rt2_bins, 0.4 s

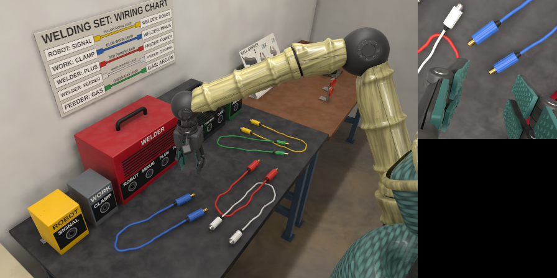R 714 -55 226, 1 -6 -100, 93 37 -1, 50. Base. Camera 147 524 932, 52 -61 -60, -76 -64 0

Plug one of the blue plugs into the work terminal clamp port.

0 142 132 59 124 127 52 142 128 128 128
